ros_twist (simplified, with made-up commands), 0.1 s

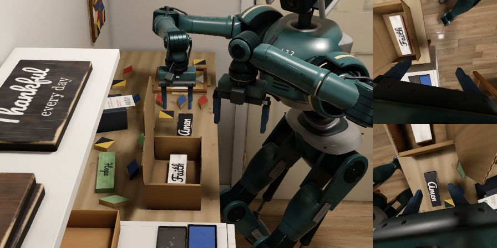R 405 -79 141, 0 0 -100, 92 -40 0, 64. L 368 250 251, 0 -1 -100, -71 71 -1, 110. Base. Camera 964 1296 978, -34 -78 -52, -92 39 0

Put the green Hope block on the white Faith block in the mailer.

right_twist: {linear: {x: 0.102, y: -0.215, z: 0.002}, angular: {x: 0.08, y: 0.00, z: 0.07}}
right_gripper: {position: 0.064}
left_twist: {linear: {x: 0.000, y: 0.000, z: 0.000}, angular: {x: 0.00, y: 0.00, z: 0.00}}
left_gripper: {position: 0.110}
cmd_vel: {linear: {x: 0.000, y: 0.000}, angular: {z: 0.00}}
